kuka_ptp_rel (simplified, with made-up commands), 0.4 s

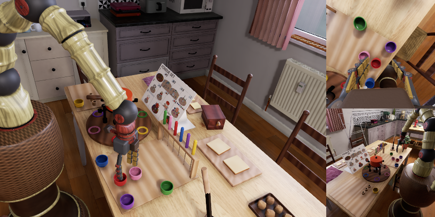R joints 71 17 33 91 1 39 3, 215 -526 163, 1 1 -100, -97 -25 -1, 74. Torso joints 249. Base. Camera -231 -1028 927, 65 50 -57, 65 -75 7

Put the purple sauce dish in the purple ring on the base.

PTP_REL {A1 3.99, A2 7.42, A3 0.44, A4 -5.77, A5 -0.05, A6 -2.13, A7 -3.96}
